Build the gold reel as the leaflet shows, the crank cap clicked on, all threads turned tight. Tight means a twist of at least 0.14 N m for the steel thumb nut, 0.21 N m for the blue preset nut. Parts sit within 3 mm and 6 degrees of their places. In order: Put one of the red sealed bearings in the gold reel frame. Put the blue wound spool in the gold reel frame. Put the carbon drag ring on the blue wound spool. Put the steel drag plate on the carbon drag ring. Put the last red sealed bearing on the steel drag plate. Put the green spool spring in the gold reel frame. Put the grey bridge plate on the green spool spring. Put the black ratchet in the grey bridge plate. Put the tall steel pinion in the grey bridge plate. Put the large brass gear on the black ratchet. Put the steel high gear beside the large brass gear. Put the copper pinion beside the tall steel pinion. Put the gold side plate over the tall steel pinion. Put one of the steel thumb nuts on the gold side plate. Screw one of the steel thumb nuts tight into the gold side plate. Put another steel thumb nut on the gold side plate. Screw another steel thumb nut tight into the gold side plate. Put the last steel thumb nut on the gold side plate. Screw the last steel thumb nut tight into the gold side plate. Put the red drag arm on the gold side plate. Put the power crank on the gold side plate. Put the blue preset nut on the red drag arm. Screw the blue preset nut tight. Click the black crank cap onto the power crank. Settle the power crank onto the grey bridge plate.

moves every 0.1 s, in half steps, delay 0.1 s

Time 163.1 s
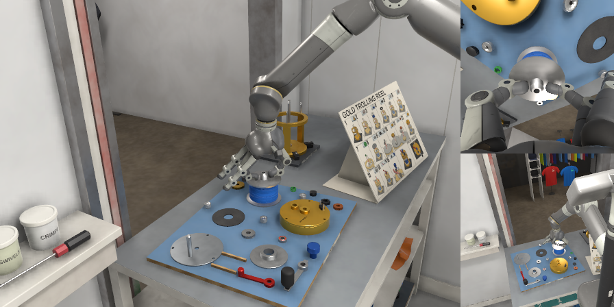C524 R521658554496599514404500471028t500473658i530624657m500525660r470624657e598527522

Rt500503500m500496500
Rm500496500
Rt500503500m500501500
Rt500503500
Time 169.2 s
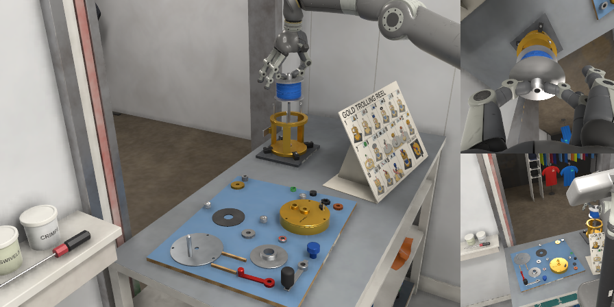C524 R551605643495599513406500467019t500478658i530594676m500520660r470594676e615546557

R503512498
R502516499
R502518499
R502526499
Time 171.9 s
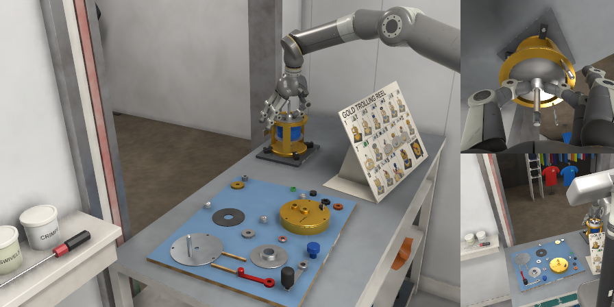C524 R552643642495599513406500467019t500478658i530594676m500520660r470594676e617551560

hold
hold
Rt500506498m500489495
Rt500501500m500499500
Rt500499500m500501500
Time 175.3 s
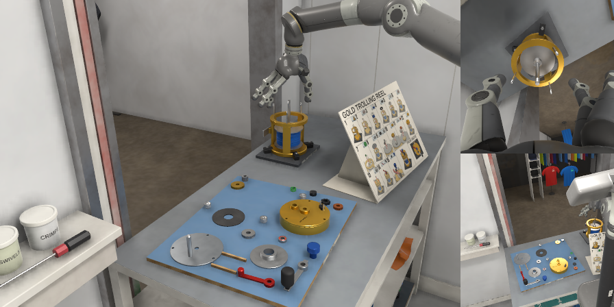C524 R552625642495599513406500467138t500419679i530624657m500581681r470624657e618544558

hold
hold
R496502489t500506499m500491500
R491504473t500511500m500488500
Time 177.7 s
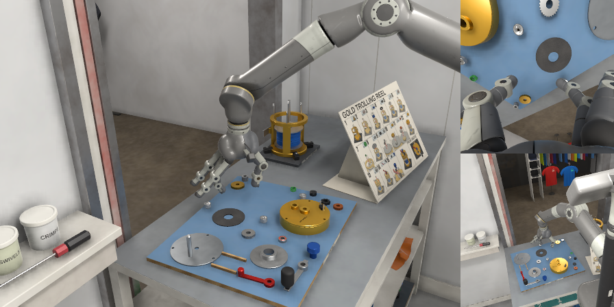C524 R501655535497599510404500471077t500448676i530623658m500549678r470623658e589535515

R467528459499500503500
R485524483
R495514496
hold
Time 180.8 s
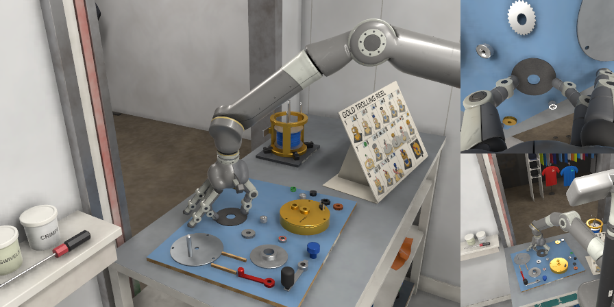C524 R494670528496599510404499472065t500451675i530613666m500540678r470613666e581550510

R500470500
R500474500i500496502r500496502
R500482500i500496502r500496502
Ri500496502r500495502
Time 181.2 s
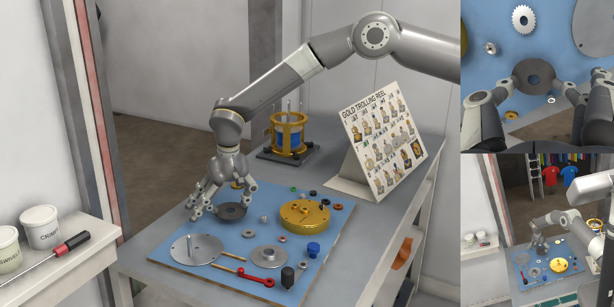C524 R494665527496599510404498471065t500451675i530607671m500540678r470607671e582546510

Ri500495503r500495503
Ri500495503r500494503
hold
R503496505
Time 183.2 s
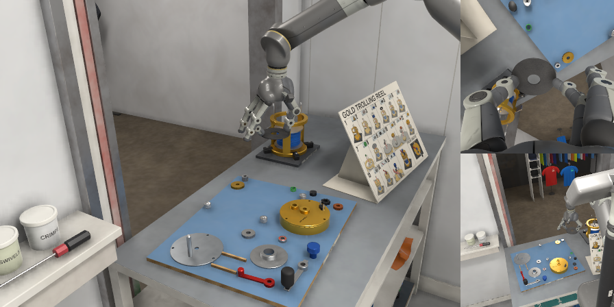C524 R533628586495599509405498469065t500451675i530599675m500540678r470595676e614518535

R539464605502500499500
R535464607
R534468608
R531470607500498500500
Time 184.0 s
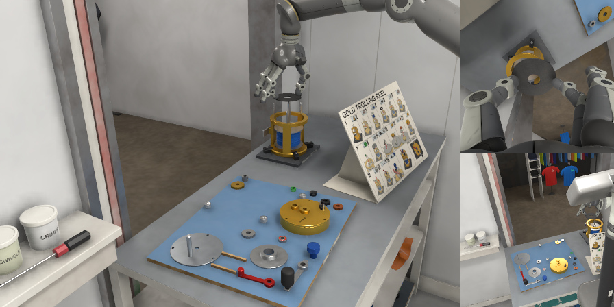C524 R548613632495600508406498467065t500451675i530599675m500540678r470595676e617536553

R510516541
R503524517
R501514502
hold
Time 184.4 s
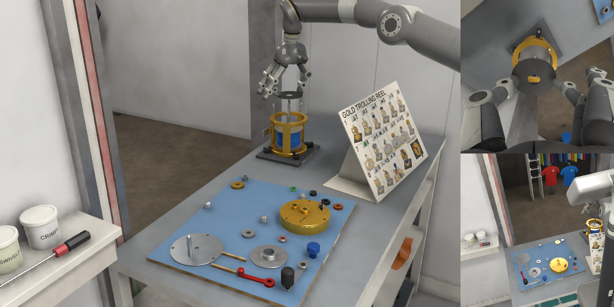C524 R550616641495600508406498467065t500451675i530599675m500540678r470595676e615550558

R500500500
hold
hold
R498506501
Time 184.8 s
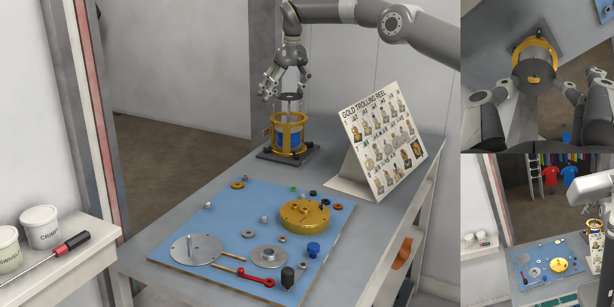C524 R550617641495600509405499467065t500451675i530599675m500540678r470595676e616549558

R498514501
R497520499
R499522498
R500534500
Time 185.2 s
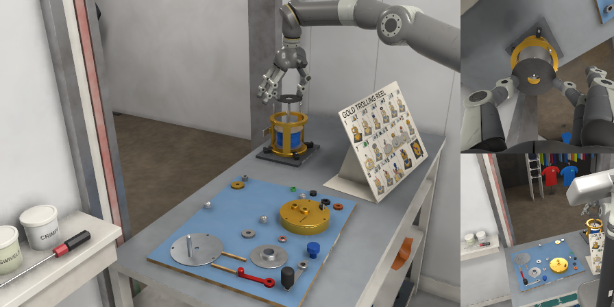C524 R550619641495599509405499467065t500451675i530599675m500540678r470595676e615550558

R500548500
R500556500
R500554500
R500542500
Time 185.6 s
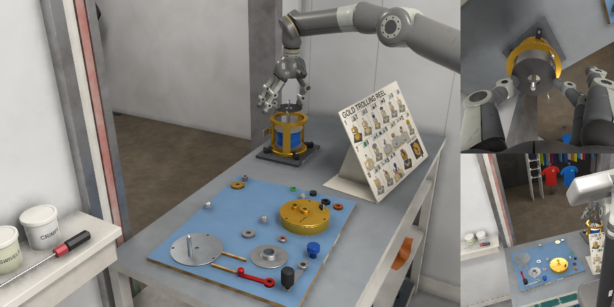C524 R550629641496600509405499467065t500451675i530599675m500540678r470595676e616552559

R500528500
R500512500
hold
R500500500
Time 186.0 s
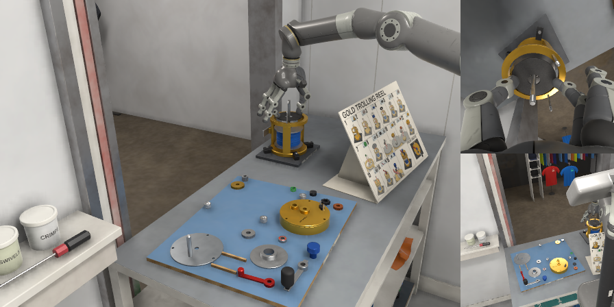C524 R550636641495600509405499467065t500451675i530599675m500540678r470595676e616553560

R500500500
Rr500499500
Rt500505500i500505497m500494499r500506497
Rt500501500i500517489m500501500r500519489
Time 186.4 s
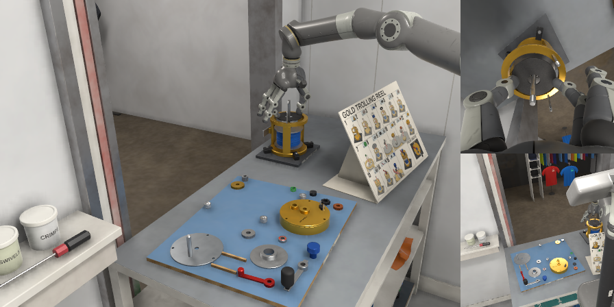C524 R550636641495599509405499467065t500452675i530599675m500540678r470595676e616553560

Rt500499500i500518488m500507500r500520488
Rt500498500i500515489m500508500r500516489
Ri500512490r500512491
Rr500508494
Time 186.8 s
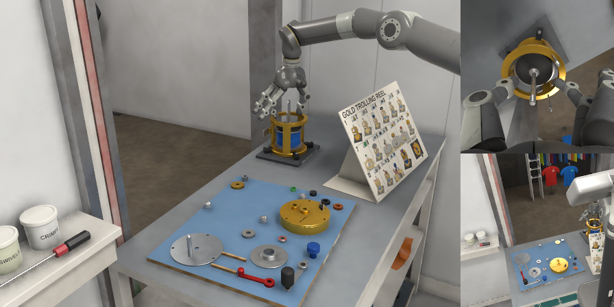C524 R550636641495599509405499467072t500451676i530618662m500546678r470616663e616553560

Rr500506496
Rr500504497
R500492500
R500482500
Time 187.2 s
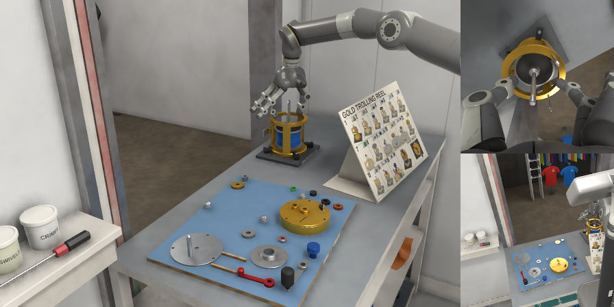C524 R550636641495599509405499467074t500450676i530624657m500548678r470624657e616553560

R500466500
R500454500
R500444500
R502444499
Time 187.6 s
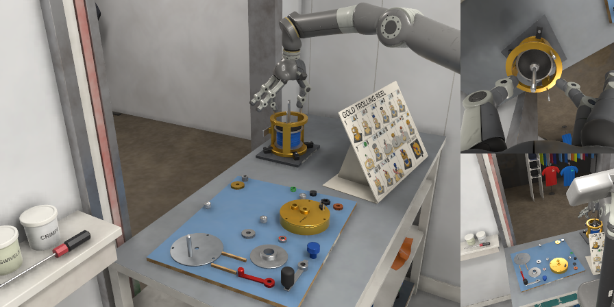C524 R550628641495599509406499467074t500450676i530624657m500548678r470625657e616551559

R502456499
R500472500
hold
R500498500
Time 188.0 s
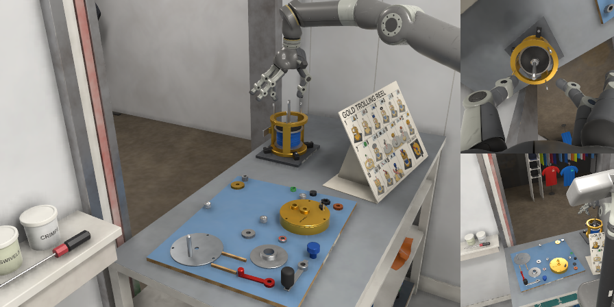C524 R550619641495599509406498467075t500450676i530624657m500548678r470625657e615549558

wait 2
Rt500498501m500502501
Rt500488504m500511503
Rt500474504m500525503
Rt500464500m500531500
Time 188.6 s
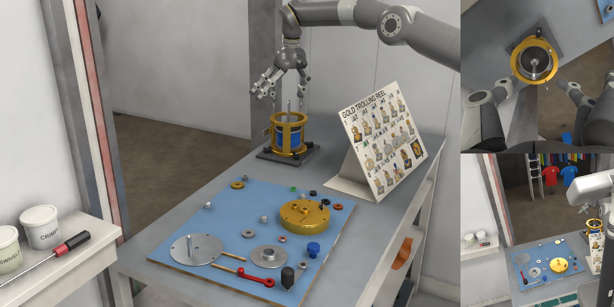C524 R550619641495599509405499467082t500447677i530624657m500552679r470625657e615550558

Rt500469497m500530497
Rt500480496
hold
Rt500497499
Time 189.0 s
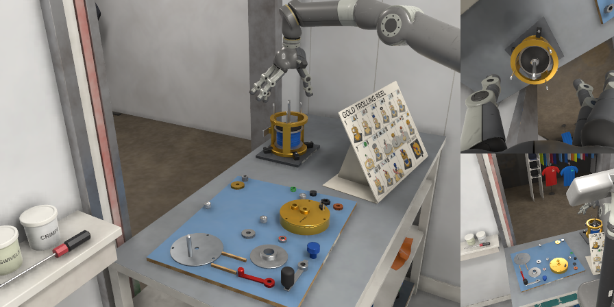C524 R550619641495599509405499467152t500410677i530624657m500588679r470625657e615550558

hold
R499500494t500507500m500492500
R497504483t500512500m500488500
R493508465501502502500m500489500
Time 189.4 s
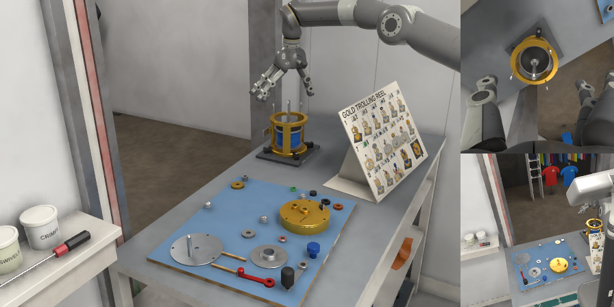C524 R550619641495600509405499467152t500409676i530624657m500588678r470625657e615549558

R487512443501504502500t500509499m500489499e519426477
R484518421500506500500t500507499m500489499e517426469
R480524403500508500500t500507500m500489500
R476528389501508502500t500507500m500488500
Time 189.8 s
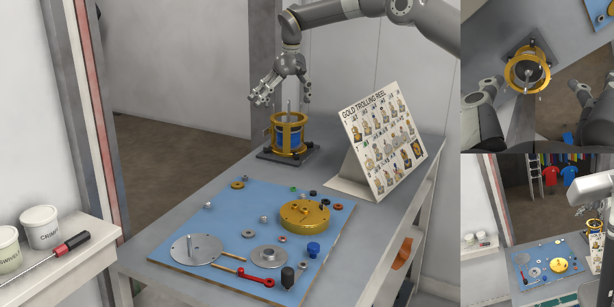C524 R548623629495599510405498470125t500422676i530624657m500571678r470625657e619535553

R476528384501508502500t500507500m500487501
R476528384500508500500t500508499m500488500
R477530386500508500500t500508499m500488500
R477530386498510501500t500509499m500488497
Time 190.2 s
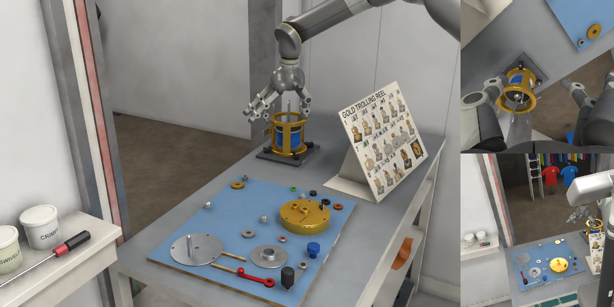C524 R543629604495599511403498477102t500431676i530624657m500556678r470625657e618521542

R478530385498510501500t500509500m500488492
R478530388500508500500t500510500m500487485
R476530389500508500500t500510500
R478528388500508500500t500510500
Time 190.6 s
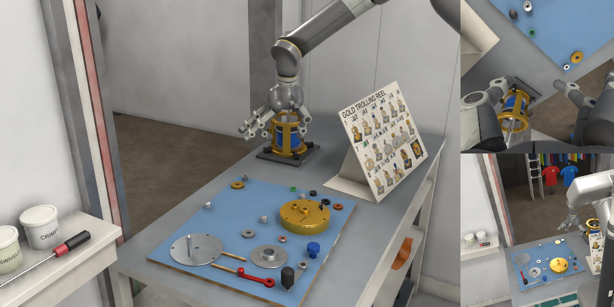C524 R538636579495599512401497484075t500441676i530624657m500539670r470625657e615514531

R477528386500508500500t500511495m500498496
R477530386498508501500t500512490
R475530387498508501500t500512486m500499498
R476528389500508500500t500510490m500498498
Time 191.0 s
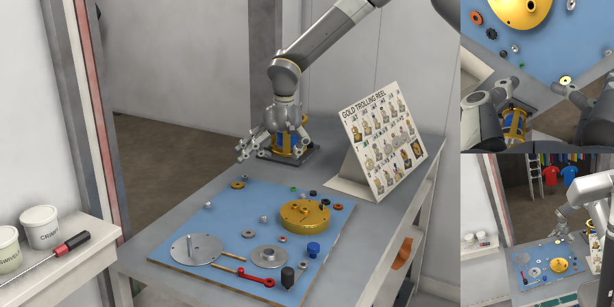C524 R533642554495599512401497490056t500454671i530624657m500534661r470625657e609512520

R477528386501508502500t500510499i500496504m500489495r500497503
R477530386501510502500t500498502i500501500m500501500r500499500
R477530386500510500500t500499496r500500499
R477530386500508500500i500501499r500502498
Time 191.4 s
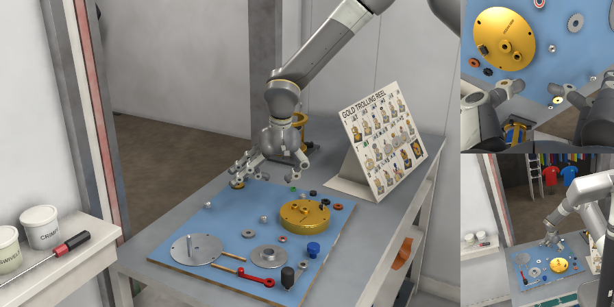C524 R529649529495599513400496498040t500465664i530624658m500528658r470623659e603512507

R476530389501508502500t500500495i500501499
R476528389501508502500t500499499
R477530386500508500500t500499500e472524445
R478528392500508500500
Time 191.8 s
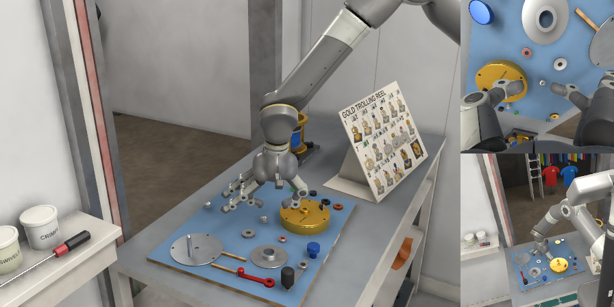C524 R524655503496599514400495504047t500464658i530623658m500534660r470625656e596516493

R481526405501506502500
R485522428499504503500
R493524460
R496518486500502500500
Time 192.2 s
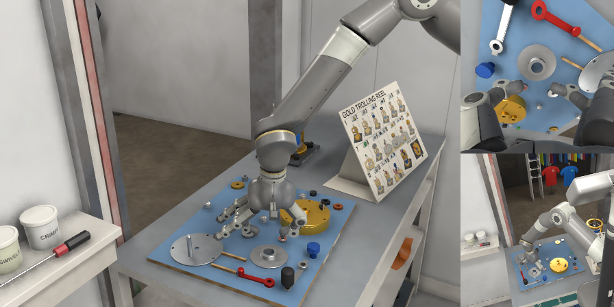C524 R520661482496599515401495509047t500463658i530623658m500534660r470625656e591522482

R501510497
hold
hold
hold
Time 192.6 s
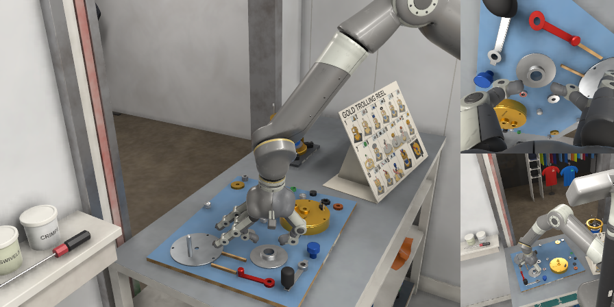C524 R520664480497599515401495511047t500463658i530623658m500534660r470625656e589524480

hold
R500500500
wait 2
R500512500
R501524502
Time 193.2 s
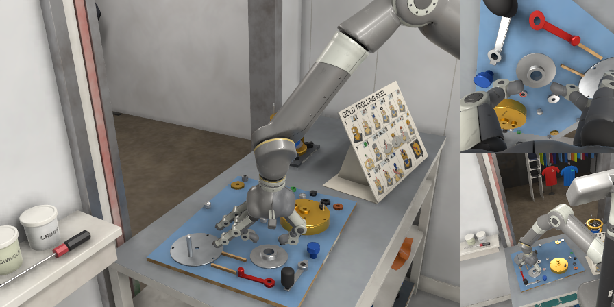C524 R520664481497599515401495510047t500463658i530623658m500534660r470625656e589524480

R501536502
R500540500
R500534500
R500524500
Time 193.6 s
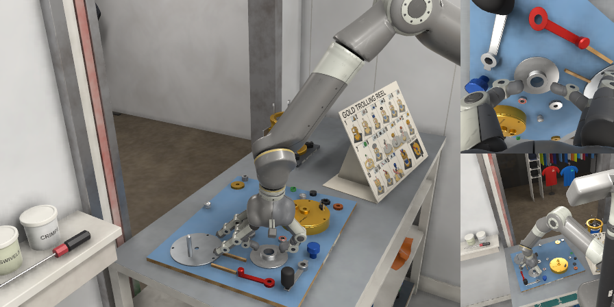C524 R520671481497599515401495510047t500463658i530623658m500534660r470625656e587529480

R500512500
hold
hold
Rt500502501m500497500
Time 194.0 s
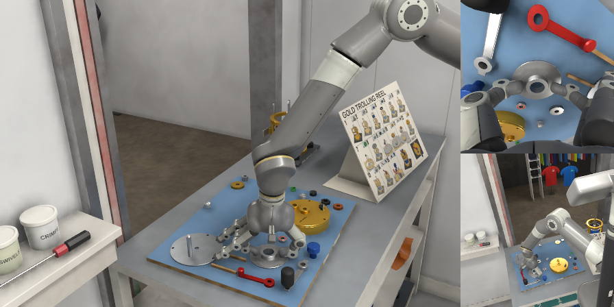C524 R519674481497599515401495510047t500464657i530623658m500534660r470625656e585531480

Rt500504501m500495500
hold
Rt500506500m500495500
Rm500501500
Rt500504501m500501500
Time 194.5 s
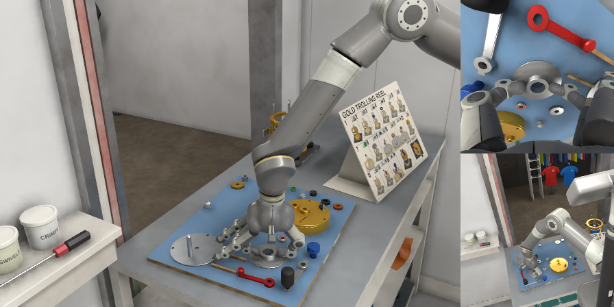C524 R519674481497599514401495510039t500468657i530623658m500531660r470625656e585531480

Rt500501500i500501499m500496499r500499501
Rt500503498i500498502m500486495r500494505
Rt500507496i500494505m500480491r500493506
Rt500509496i500491507m500480491r500492506
R502500499t500511496i500491507m500481492r500492506
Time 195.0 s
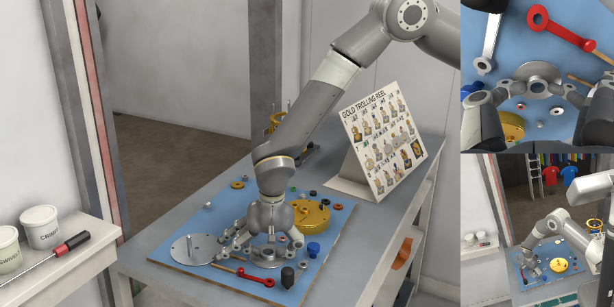C524 R519674481497599515401495510035t500470657i530621661m500529659r470620660e585531480

R502494499i500492506r500492506
R500488500i500492505r500492505
R500478500i500493504r500492505
R500470500i500494503r500492505
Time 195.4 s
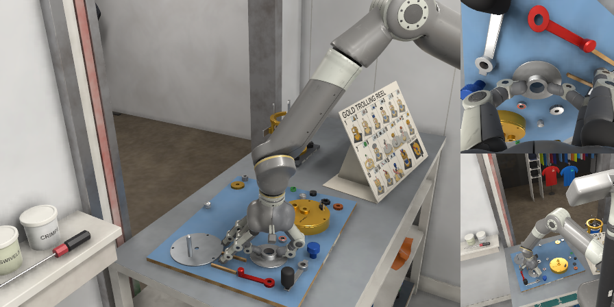C524 R520673481497599515401495510034t500470657i530610669m500528659r470611667e586530480

R500468500i500493504r500492505
R500472500i500492504r500492505
R500484500r500492504
Ri500495502
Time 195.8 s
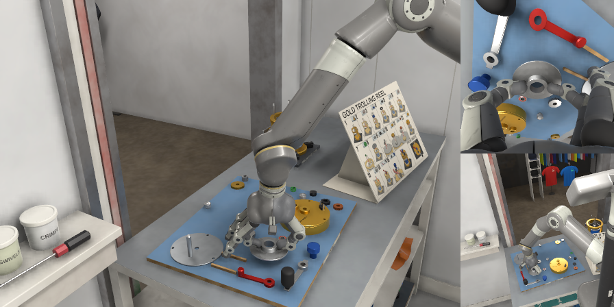C524 R520667481496599515401495510034t500470657i530601674m500528659r470601673e588526480

Ri500496502
hold
R501496502
R504492511
